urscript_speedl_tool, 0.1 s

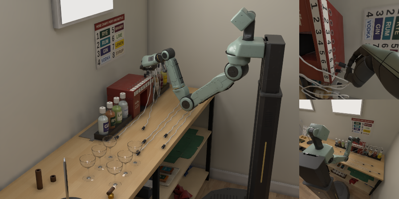R -9 843 2728, -4 65 76, -100 -8 2, 0, tips 23 46 129, 26 65 131, 8 54 76, -14 51 67. Base. Camera 1125, 0 37 93, 100 0 0

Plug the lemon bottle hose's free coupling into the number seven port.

speedl(in_tool([-0.040, 0.072, 0.094, 0.19, -0.61, -0.09]), a=5)
rq_move(254)
set_thumb([0.000, 0.000, 0.000])
set_index([0.000, 0.000, 0.000])
set_middle([0.000, 0.000, 0.000])
set_ring([0.000, 0.000, 0.000])
set_base([0.000, 0.000, 0.00])
